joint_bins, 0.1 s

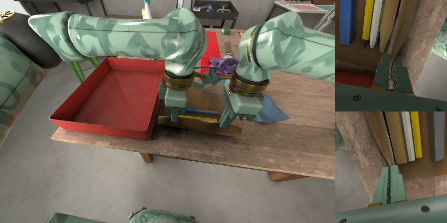R joints 116 38 -84 119 145 -120 33, 457 -132 72, -11 0 -99, 99 0 -11, 2. L joints 121 17 -90 106 141 -110 35, 459 16 72, -9 0 -100, -100 1 9, 7. Torso joints 124. Base. Head 8 52. Camera 248 10 365, 61 9 -79, 14 -99 0

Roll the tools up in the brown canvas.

129 127 128 124 131 126 126 0 128 128 128 124 131 126 125 14 128 128 128 128 128 128
